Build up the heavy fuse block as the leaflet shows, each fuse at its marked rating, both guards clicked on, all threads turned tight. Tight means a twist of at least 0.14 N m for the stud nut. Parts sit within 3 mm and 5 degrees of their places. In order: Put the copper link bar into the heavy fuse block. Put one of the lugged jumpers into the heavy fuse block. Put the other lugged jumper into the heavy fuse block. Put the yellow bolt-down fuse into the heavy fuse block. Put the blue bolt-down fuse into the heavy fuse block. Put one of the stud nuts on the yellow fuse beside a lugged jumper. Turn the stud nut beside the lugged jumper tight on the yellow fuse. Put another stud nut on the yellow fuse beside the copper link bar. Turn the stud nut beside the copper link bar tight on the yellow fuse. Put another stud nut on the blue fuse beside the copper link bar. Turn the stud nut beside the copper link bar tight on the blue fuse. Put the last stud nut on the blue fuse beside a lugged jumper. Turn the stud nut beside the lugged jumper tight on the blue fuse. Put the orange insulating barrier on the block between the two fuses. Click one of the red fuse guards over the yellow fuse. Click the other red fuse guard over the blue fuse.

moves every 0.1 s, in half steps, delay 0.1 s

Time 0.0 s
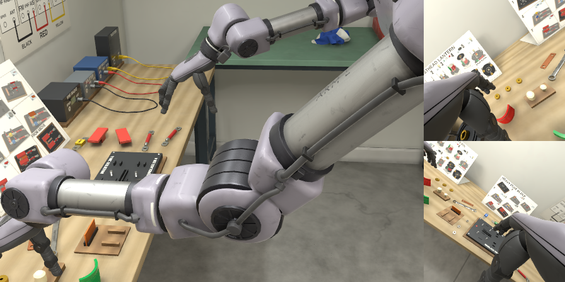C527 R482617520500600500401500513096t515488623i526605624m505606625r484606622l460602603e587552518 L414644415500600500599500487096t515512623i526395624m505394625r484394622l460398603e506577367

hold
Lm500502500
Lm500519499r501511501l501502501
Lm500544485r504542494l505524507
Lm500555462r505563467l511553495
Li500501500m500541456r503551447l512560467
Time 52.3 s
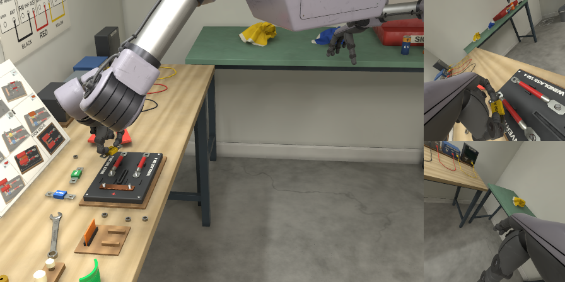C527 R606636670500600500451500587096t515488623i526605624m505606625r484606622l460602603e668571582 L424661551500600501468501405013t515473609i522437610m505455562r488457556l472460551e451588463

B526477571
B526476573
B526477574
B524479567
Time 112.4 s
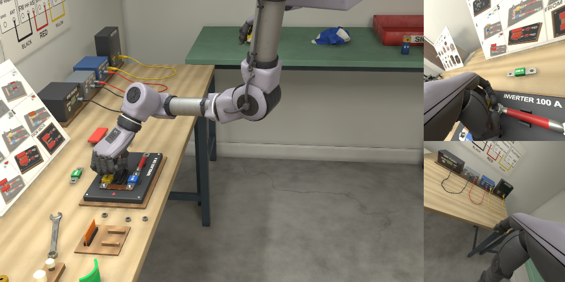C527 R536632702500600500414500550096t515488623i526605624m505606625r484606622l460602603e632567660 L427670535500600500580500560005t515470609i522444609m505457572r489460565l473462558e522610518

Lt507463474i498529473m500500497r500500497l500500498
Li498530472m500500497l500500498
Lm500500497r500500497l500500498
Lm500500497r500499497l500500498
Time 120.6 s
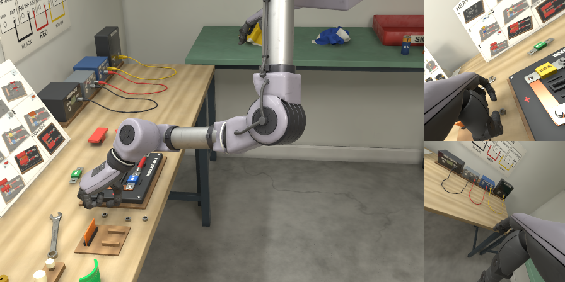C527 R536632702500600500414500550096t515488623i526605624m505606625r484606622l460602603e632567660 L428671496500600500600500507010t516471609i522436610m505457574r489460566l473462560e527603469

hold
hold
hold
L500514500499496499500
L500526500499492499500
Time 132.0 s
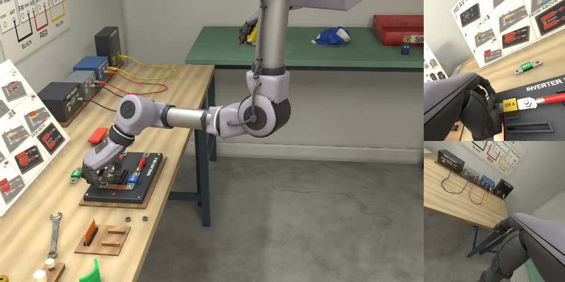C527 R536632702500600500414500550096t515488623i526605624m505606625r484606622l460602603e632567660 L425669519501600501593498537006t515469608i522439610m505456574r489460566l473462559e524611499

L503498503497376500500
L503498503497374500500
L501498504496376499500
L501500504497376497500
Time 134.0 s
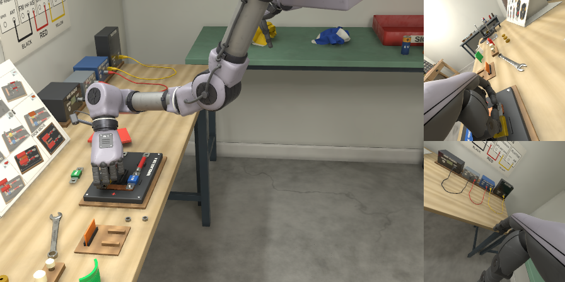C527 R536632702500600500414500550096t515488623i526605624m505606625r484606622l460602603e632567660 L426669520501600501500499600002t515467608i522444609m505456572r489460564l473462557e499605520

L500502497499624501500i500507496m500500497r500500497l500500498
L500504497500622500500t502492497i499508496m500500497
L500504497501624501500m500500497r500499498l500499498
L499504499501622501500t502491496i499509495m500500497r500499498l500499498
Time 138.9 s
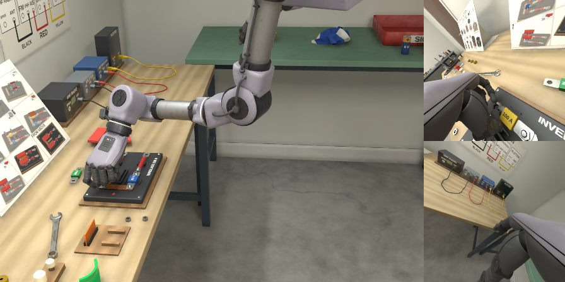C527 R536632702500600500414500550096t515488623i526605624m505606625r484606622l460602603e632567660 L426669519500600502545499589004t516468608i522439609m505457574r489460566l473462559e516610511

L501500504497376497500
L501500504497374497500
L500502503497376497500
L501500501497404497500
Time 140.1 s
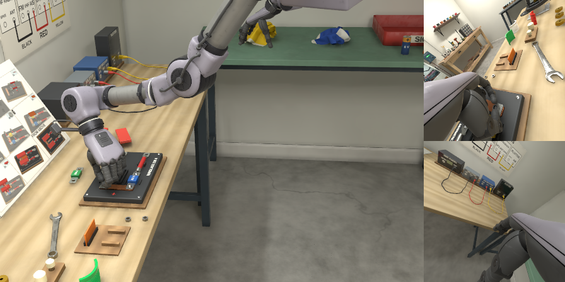C527 R536632702500600500414500550096t515488623i526605624m505606625r484606622l460602603e632567660 L426669520500600500434500575003t516468609i522443609m505457574r489460566l473462559e484598523

L501502499501544501500t500499500i500501500
L501502499501584501500t500495498i500503498m500500499r500500499l500500499
L501502499500612500500m500500498r500500497l500500498
L501502499500622500500t500495498i500504498m500500497
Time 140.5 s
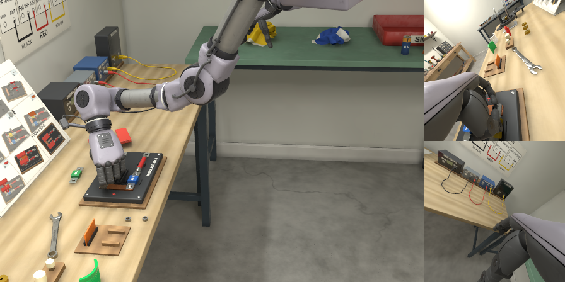C527 R536632702500600500414500550096t515488623i526605624m505606625r484606622l460602603e632567660 L426669520500600501470499596002t516467608i522444610m505457573r489460566l473462559e492602522

L500502497500622500500m500500497r500500497l500500498
L500502497499624501500i500505498r500499498
L500502497500624503500t501495498i500506497m500500498
L500502497500622503500t501494498r500499499l500499499
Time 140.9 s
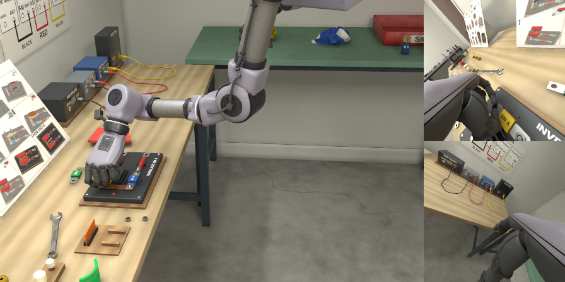C527 R536632702500600500414500550096t515488623i526605624m505606625r484606622l460602603e632567660 L425669520501600500554499584002t515467608i522444610m505457570r489459562l473462556e512609514

L499502499501622501500
L499502499501624501500t501493497i499507496m500500498r500500498l500499498
L499502499501624501500
L497502500501624501500
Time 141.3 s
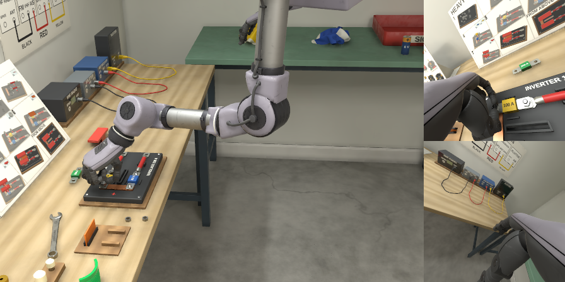C527 R536632702500600500414500550096t515488623i526605624m505606625r484606622l460602603e632566660 L425669520501600500599499514001t515466608i522444609m505457568r488459560l473461555e524611496

L497502500501624501500
L499502501501622501500t502492498i499508496m500499499r500499499l500500499
L499502501503618500500
L499502501503618500500
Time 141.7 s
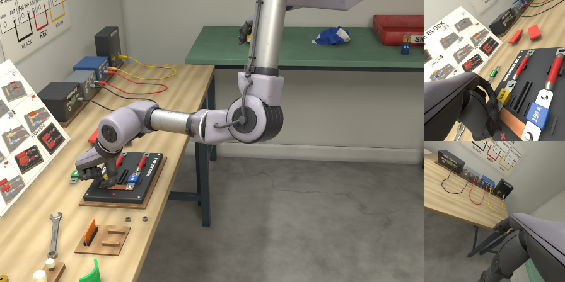C527 R536632702500600500414500550096t515488623i526605624m505606625r484606622l460602603e632566660 L424669520500600499575499434002t515467608i522444609m505456567r488458559l473461554e518606478

L501504501501618499500t501494498i499506497
L503504503501620499500t501496499i500504498m500500501r500501501l500500501
L503504503501622499500
L504504501501624499500
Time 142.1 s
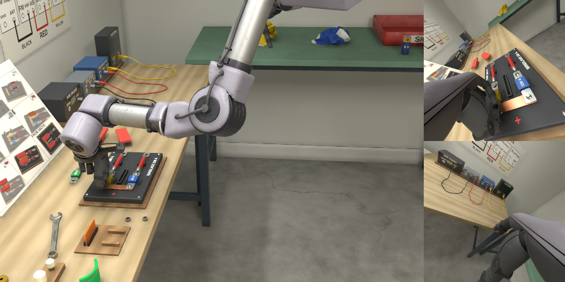C527 R536632702500600500414500550096t515488623i526605624m505606625r484606622l460602603e632567660 L424669521500600499500499400002t516467608i522444609m505456567r488459559l473461554e499600475

L504504501501622499500m500501502r500500502l500501501
L504504501500624497500
L506504500499624499500
L506504500499626499500
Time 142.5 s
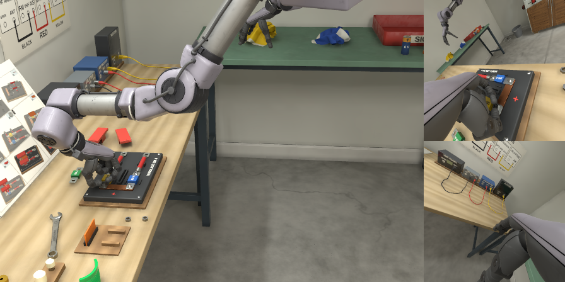C527 R536632702500600500414500550096t515488623i526605624m505606625r484606622l460602603e632567660 L425669521499600500424500435001t516466608i522443609m505457569r488459561l473462555e481596494

L506502500499602499500
L503502500499554499500
L503502500499518499500
hold
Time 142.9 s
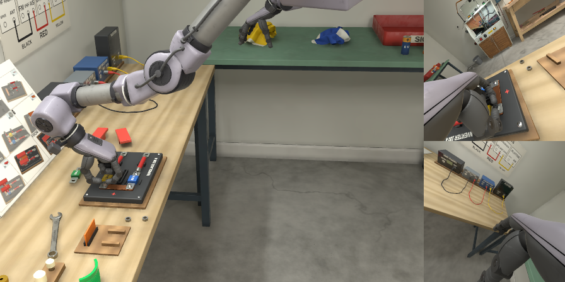C527 R536632702500600500414500550096t515488623i526605624m505606625r484606622l460602603e632567660 L426669521500600501401500487001t516467608i522444609m505457569r488459562l473462555e473591512

hold
L500500500t500498499i500503499
L500496500t500499500i500501500
L500496500500494500500t500501500i500499500
L500498500500484500500
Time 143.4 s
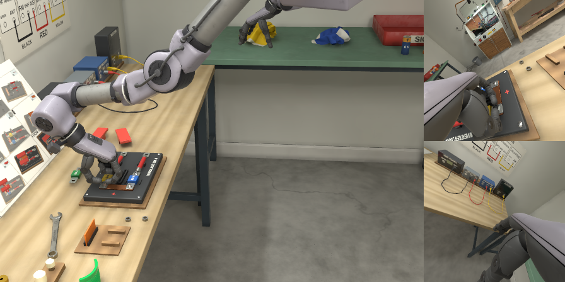C527 R536632702500600500414500550096t515488623i526605624m505606625r484606622l460602603e632567660 L426669521500600500401500487001t516467608i522444609m505457569r488459562l473462555e473591513

L499500499500444500500t500502500i500498500
L497502500500404500500i500496500m500500502r500501502l500500502
L496500496500382500500t499500500m500500504r500501503l500500503
L496500499501376499500r500501503l500500503
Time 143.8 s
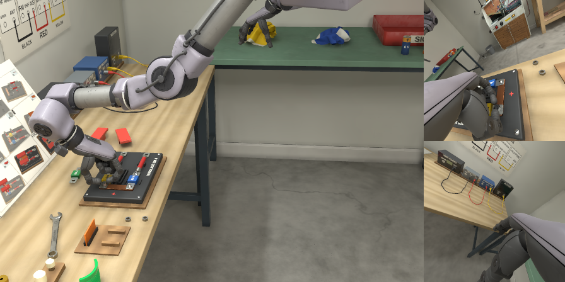C527 R536632702500600500414500550096t515488623i526605624m505606625r484606622l460602603e632566660 L425669521500600500412500453004t516468608i522442609m505457570r489459562l473462555e476594504

L499500499503376500500m500500503r500500502l500500502
L499500499503376500500r500500502l500500502
L500500497503378500500i500500501
L499500499501374501500
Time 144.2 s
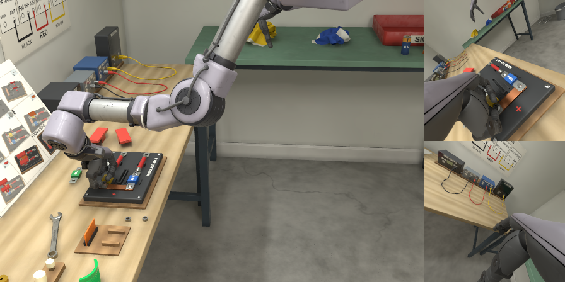C527 R536632702500600500414500550096t515488623i526605624m505606625r484606622l460602603e632566660 L424669521501600499480499402005t515468608i522440609m505457574r489460565l473462559e491599481

L500500497501376501500i500499501
L501500499503382503500
L500500497500380503500
L501500499500382503500
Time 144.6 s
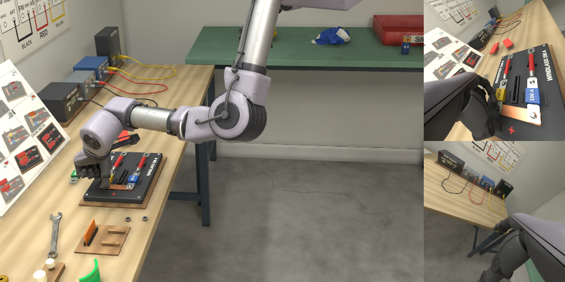C527 R536632702500600500414500550096t515488623i526605624m505606625r484606622l460602603e632566660 L424669520502600500562499422004t515468608i522440609m505457574r489460566l473462560e511603473

L501500499497380503500
L501500499497380503500
L500498500497378503500
L503498500499378501500
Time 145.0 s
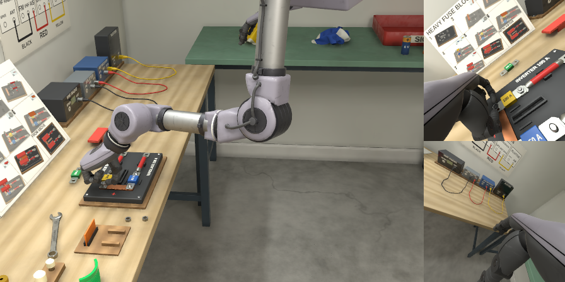C527 R536632702500600500414500550096t515488623i526605624m505606625r484606622l460602603e632567660 L425669519502600501600498495005t515468608i522439610m505457574r489460566l473462560e524610489

L503498500497378500500
L503498500497376500500
L503498503497376500500
L503498503496374499500
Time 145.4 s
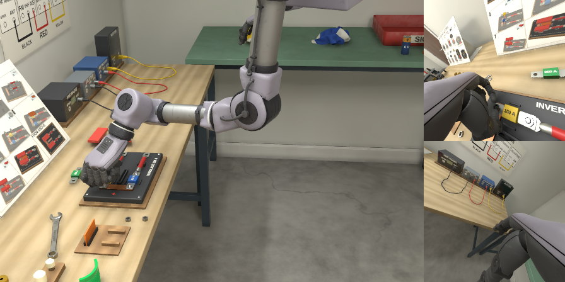C527 R536632702500600500414500550096t515488623i526605624m505606625r484606622l460602603e632567660 L425669519501600502568498573005t515468608i522439610m505457574r489460566l473462560e519611508

L501500504496376499500
L501500504497378497500
L501500504497378497500
L500502503497378497500t501501501
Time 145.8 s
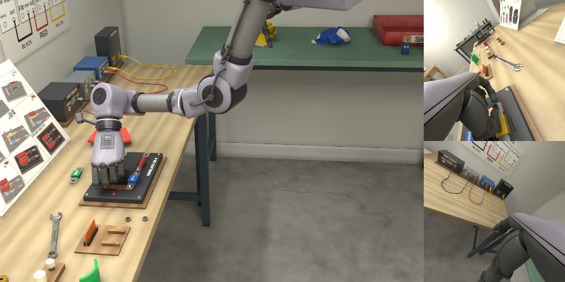C527 R536632702500600500414500550096t515488623i526605624m505606625r484606622l460602603e632567660 L426669520499600501487498599004t515467608i522439610m505457574r489460566l473462560e499605520

L500502503497414497500
L503500500500462497500t502502502
Lt501501501
hold
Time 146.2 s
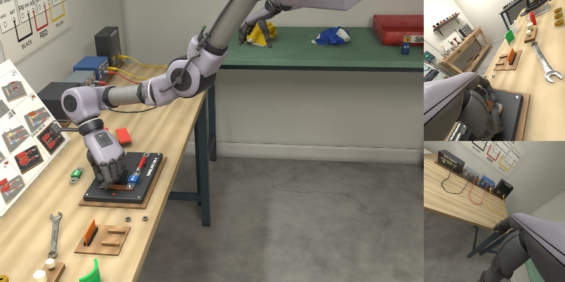C527 R536632702500600500414500550096t515488623i526605624m505606625r484606622l460602603e632567660 L426669520500600500433500575004t516467608i522439610m505457574r489460566l473462560e485598523

Lt499500500i500501500
L500502500i500505500
L500502500500504500500
L500502500500510500500i499505500
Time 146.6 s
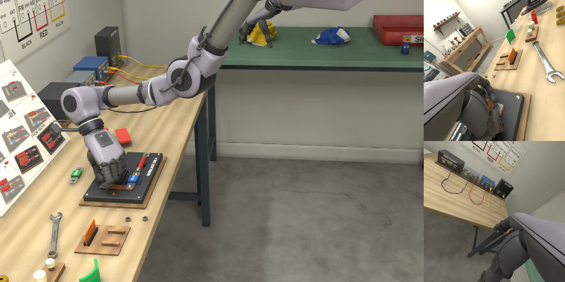C527 R536632702500600500414500550096t515488623i526605624m505606625r484606622l460602603e632567660 L426669520500600501433500575004t516468608i522441610m505457574r489460566l473462560e484598523

L501502501500518500500i500505500
L501502499500552500500t500498499i500502498
L501502499500592500500t500495498i500503497m500500498r500500498l500500498
L501504499500616500500m500500497r500500497
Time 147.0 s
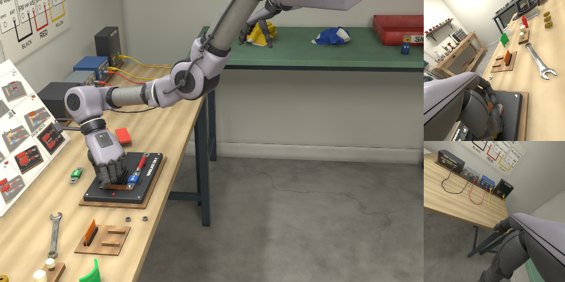C527 R536632702500600500414500550096t515488623i526605624m505606625r484606622l460602603e632567660 L426669520500600501447499585002t516468608i522445610m505457574r489460566l473462560e488600522

L501504499500622500500t500495499i500505498l500500497
L500504497499624501500t500494499m500500497r500500497
L500504497500624503500i500507497r500499498l500500498
L500504497500624503500
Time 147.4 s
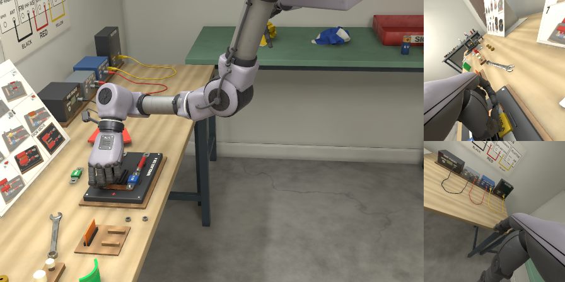C527 R536632702500600500414500550096t515488623i526605624m505606625r484606622l460602603e632567660 L425669520501600501527499596001t515467608i522444609m505457571r489460563l473462557e508608516

L500504497500622500500t502495499i500505498m500500499
L500504497500624500500
L499504499501626501500
L499504499501626501500
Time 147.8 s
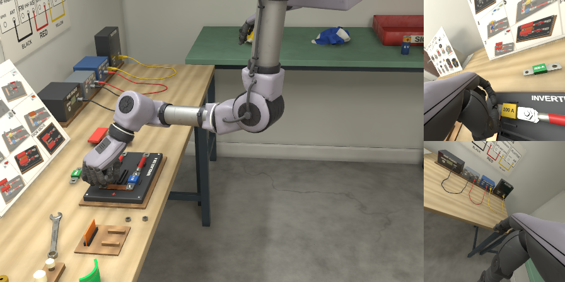C527 R536632702500600500414500550096t515488623i526605624m505606625r484606622l460602603e632566660 L425669520502600500591498541002t515467608i522444610m505457569r489459562l473462556e523611500

L500504500501624501500
L500504500501620501500
L500506500501618501500
L500506500501620501500
